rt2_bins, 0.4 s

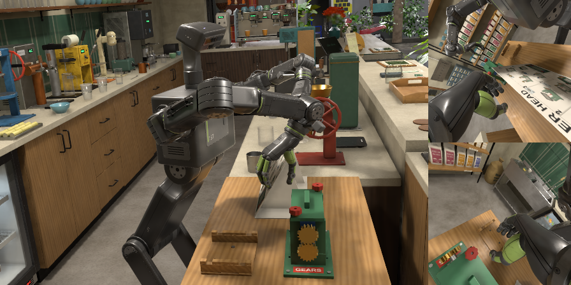R 399 -207 265, 1 -1 -100, -75 -66 0, 46, tips 15 16 124, 21 77 126, 4 78 126, -13 78 121, -27 80 109. L 300 312 322, 22 -6 -97, 3 100 -5, 25, tips 15 -27 124, 21 -67 126, 3 -67 125, -13 -67 121, -27 -69 109. Base. Camera 861 -1384 767, -47 84 -28, 88 47 -7

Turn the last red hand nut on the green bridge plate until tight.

0 122 128 134 128 128 128 132 128 128 128 128 128 128 128 128 128 128 128 128 128 128 128 129 128 128 128 128 128 188 128 128 128 128 128 128 128 128 128 128 128 128 128 128 128 128 128 128
